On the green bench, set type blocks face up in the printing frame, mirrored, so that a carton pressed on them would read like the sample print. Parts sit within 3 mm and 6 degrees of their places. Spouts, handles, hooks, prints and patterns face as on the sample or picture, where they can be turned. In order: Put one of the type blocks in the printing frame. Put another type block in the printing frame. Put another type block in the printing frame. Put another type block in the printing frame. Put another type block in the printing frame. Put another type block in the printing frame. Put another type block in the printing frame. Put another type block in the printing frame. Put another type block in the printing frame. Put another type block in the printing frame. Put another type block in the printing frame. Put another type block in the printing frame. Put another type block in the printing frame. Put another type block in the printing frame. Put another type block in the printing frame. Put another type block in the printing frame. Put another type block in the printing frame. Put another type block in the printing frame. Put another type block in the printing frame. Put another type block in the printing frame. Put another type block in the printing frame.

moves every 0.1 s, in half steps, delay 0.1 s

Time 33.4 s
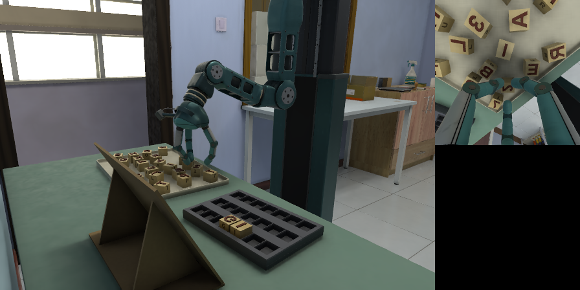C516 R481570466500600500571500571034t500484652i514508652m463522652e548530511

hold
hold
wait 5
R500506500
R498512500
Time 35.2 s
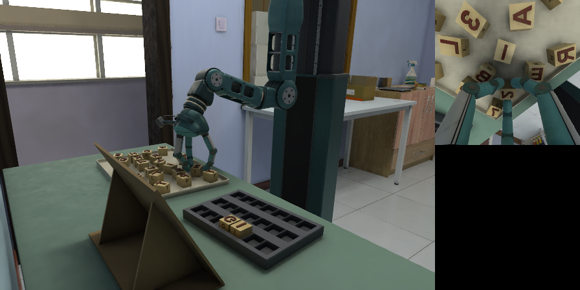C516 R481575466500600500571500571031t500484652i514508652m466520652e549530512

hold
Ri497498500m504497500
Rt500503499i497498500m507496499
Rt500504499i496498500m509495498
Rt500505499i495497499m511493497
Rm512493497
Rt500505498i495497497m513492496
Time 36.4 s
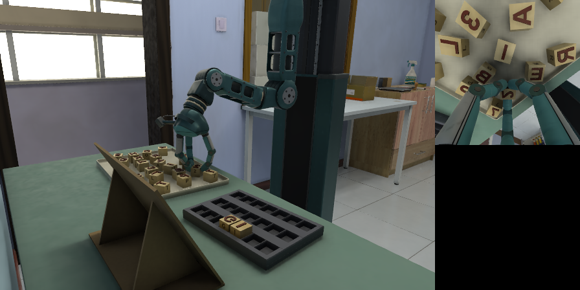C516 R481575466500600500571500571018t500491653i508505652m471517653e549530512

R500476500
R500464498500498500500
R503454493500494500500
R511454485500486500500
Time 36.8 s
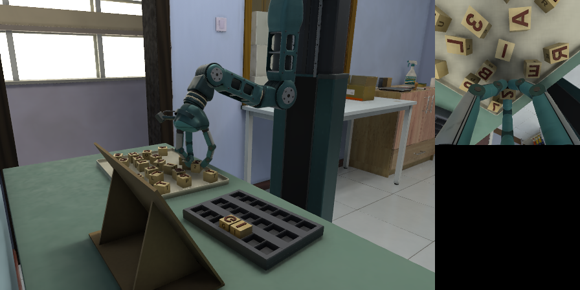C516 R481570466500600500570500571018t500491653i508505652m471517653e548530511

R523464468500470500500
R537476450500452500500
R552486432500434500500
R559494420500422500500
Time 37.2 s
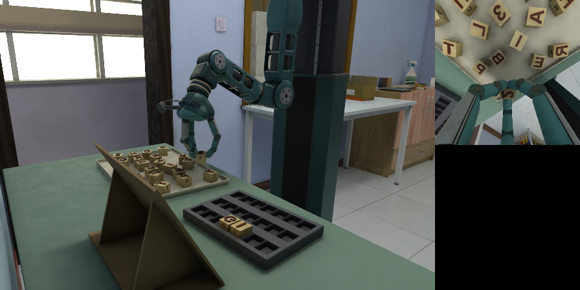C516 R486563460500600500555500584018t500491653i508505652m471517653e546530510

R566500412500416500500
R567502410500416498500
R566500412500416498500
R566500412500414498500
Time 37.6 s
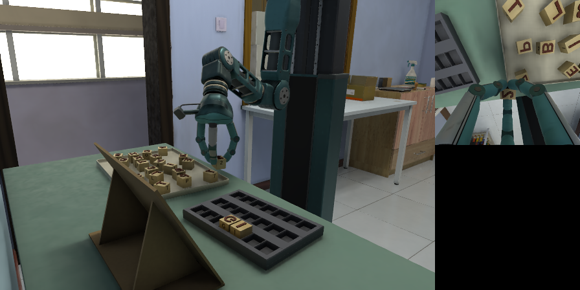C516 R499562443499600501501499600018t500491653i508505652m471517653e541529504

R566500412500414498500
R565500411500414498500
R565500411500416498500
R566500412500416498500
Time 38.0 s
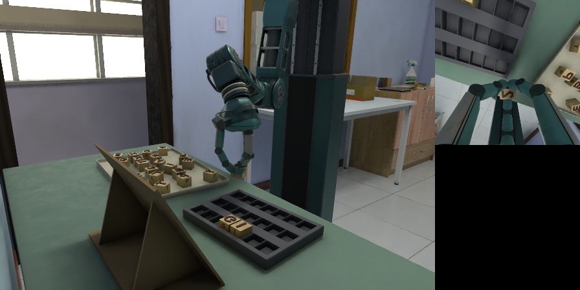C516 R512562425499600501444499583018t500491653i508505652m471517653e536527492

R566502412500416498500
R566504412500416498500
R564508415500418500500
R563510417500420500500
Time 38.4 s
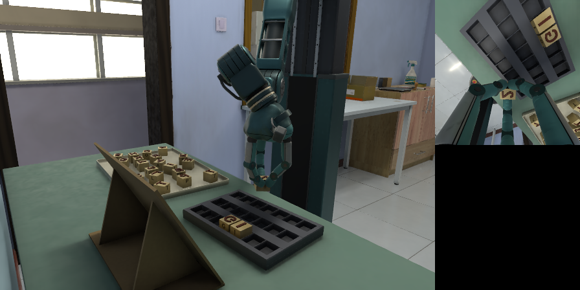C516 R526563407499600501407499536018t500491653i508505652m471517653e533520473

R553510430500432498500
R540508445500446498500
R524506470498468500500
R513502485498484500500
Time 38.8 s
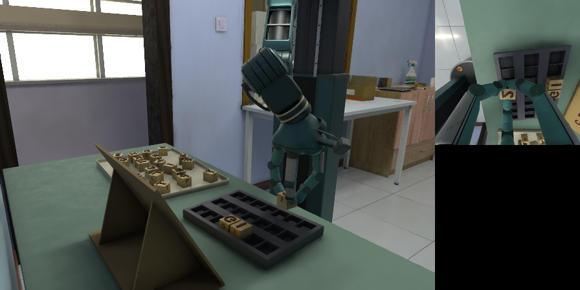C516 R537565392499600501401499488018t500491653i508505652m471517653e534507454

R503500497500494500500
hold
hold
hold
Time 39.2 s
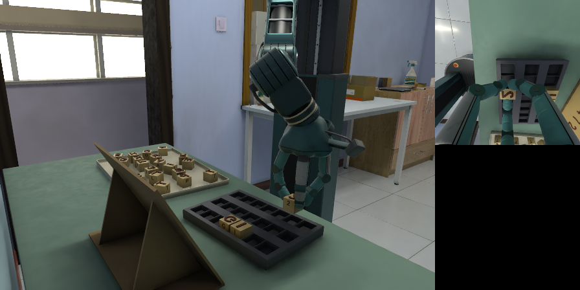C516 R538565390499600500402499480018t500491653i508505652m471517653e535505451

R500506500501500498500
R500512500
R498518500501500498500
R498522500501500498500
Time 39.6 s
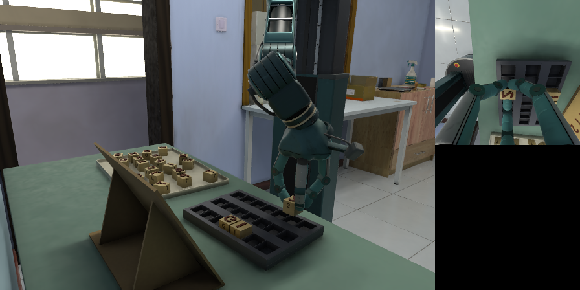C516 R538567390500600501402500480018t500491653i508505652m471517653e535504451

R498522500
R500520498
R500516500
R500514500
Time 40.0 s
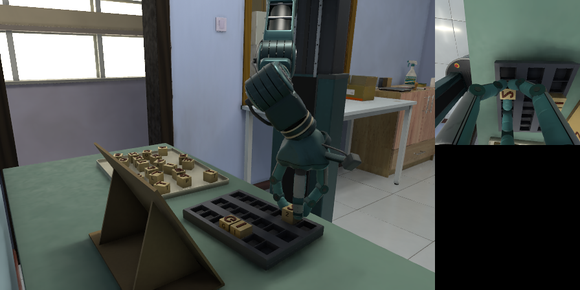C516 R538571390501600502402501480018t500491653i508505652m471517653e534503450

R500510500
R500506500
hold
hold
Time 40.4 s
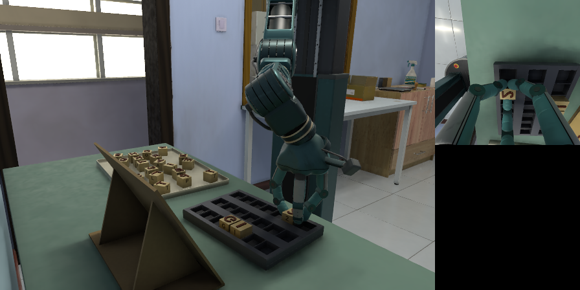C516 R538573390501600501402501480018t500491653i508505652m471517653e534502449

hold
Rt500492499i506504500m494503500
Rm491505500
Rt500492499i506504500m490506500
Rt500493500i505503500m494503500
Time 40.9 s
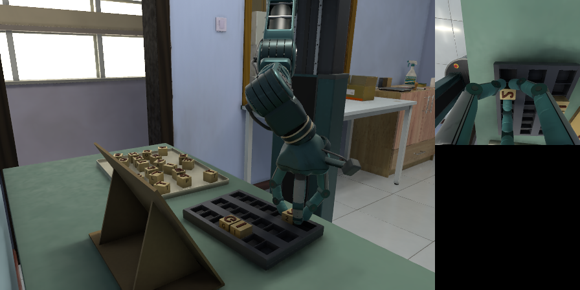C516 R538573390501600501402501480027t500486652i511507652m468519653e534502449

Rt500499500i501501500m501500499
Rt500501501m504498500
Rt500503501i499499501
Rm502499500
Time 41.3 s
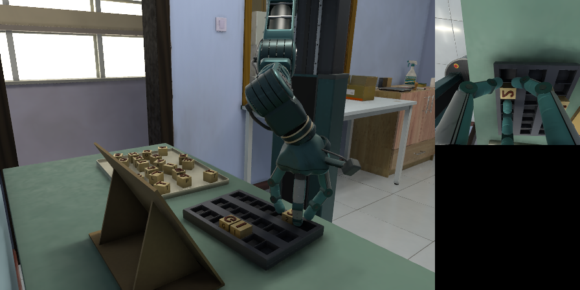C516 R538573390501600501402501480035t500482652i515509652m464521653e534502449

Rt500502500
hold
hold
R500496500
R500492500
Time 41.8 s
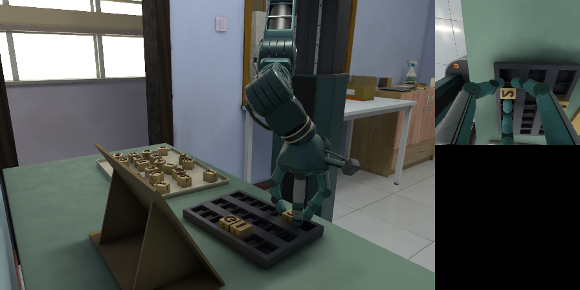C516 R538573390501600501402501480031t500484653i514508653m466520653e534502449

R499480502500502500500
R495472505500506500500
R486472518500514500500
R471476534500526500500
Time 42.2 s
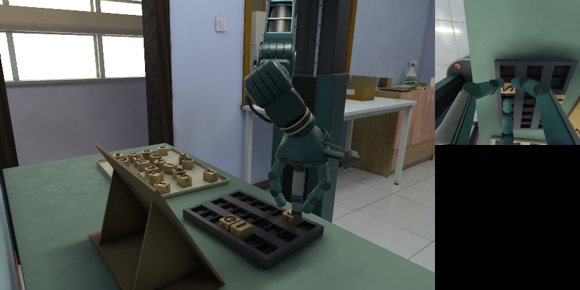C516 R538568391501600501401501483031t500484653i514508653m466520653e534504451

R454486556500544500500
R439494572500558500500
R430500585500566502500
R426500587500570502500
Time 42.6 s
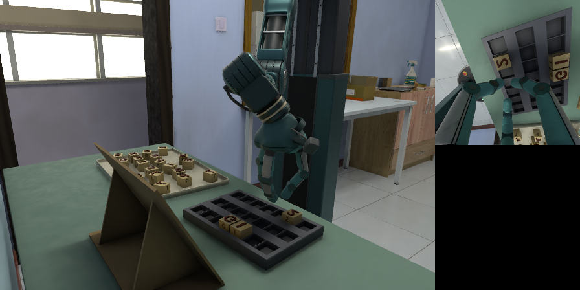C516 R527566403501600501401501516031t500484653i514508653m466520653e532514464

R424500588500572502500
R424500588500572502500
R424502588502572501500
R424502588502572501500
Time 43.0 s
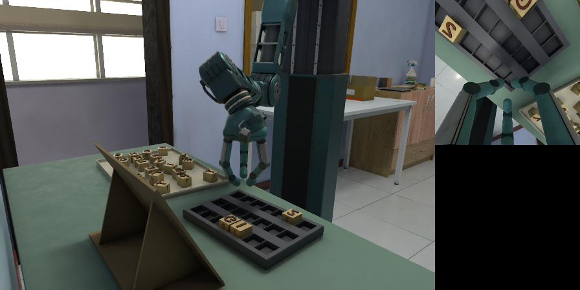C516 R512566421501600500422500562031t500484653i514508653m466520653e531524484

R422500588500572502500
R424500588500572502500
R424500588500570502500
R424502588500570502500
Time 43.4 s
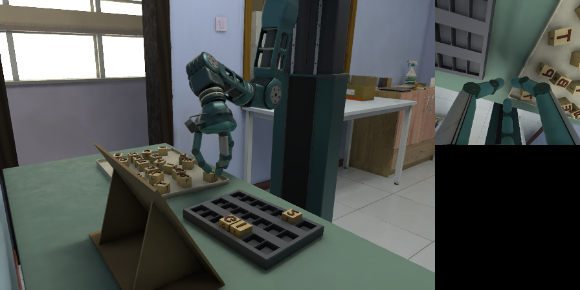C516 R496566439501600500463500593031t500484653i514508653m466520653e534528497

R424504588500572502500
R424506588500572502500
R424512588502570501500
R428516585502568501500
